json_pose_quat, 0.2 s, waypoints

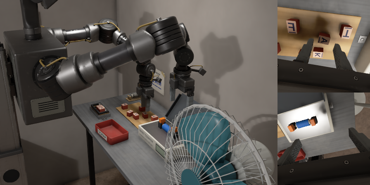R 550 -272 244, 0 0 -100, 0 -100 0, 110. L 573 76 70, 0 0 -100, -8 -100 0, 47. Camera -129 -1255 816, 41 82 -40, 90 -44 0
{"right": {"position": [0.550, -0.272, 0.244], "rotation": [0.000, -1.000, 0.000, 0.000], "gripper": 0.110}, "left": {"position": [0.573, 0.076, 0.070], "rotation": [0.001, 0.999, -0.040, -0.002], "gripper": 0.047}}

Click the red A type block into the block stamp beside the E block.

{"left": {"position": [0.573, 0.076, 0.045], "rotation": [-0.001, 0.999, -0.040, 0.003]}}
